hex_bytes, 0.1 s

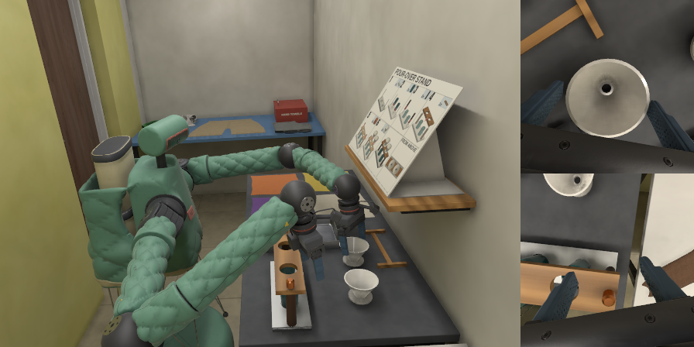R 103 603 826, 17 98 6, 32 0 -95, 81. L 283 727 1107, 13 99 -11, -66 0 -75, 109. Base. Camera 1626, -2 38 93, 100 6 0

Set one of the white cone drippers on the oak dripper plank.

8008008008008008004497FC806829800800800021800800800
